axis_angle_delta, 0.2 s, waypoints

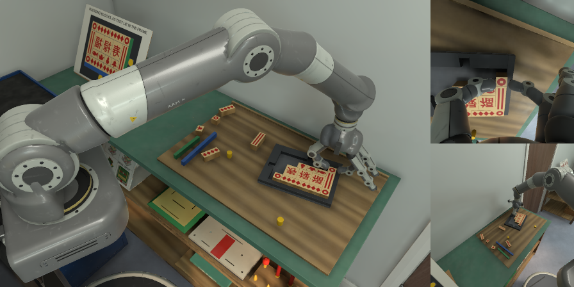R 776 -57 44, 3 -5 -100, 57 -82 6, 23, tips 0 -24 158, 30 116 164, 0 22 160, -30 117 163. Camera 124 -485 805, 36 64 -68, 87 -49 0

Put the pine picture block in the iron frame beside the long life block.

position: -0.1 0.1 1.3; gripper: 2.2; thumb: 0.0 -0.1 0.0; index: 0.0 0.8 -0.6; middle: 0.0 0.0 0.0; ring: 0.0 0.6 -0.6
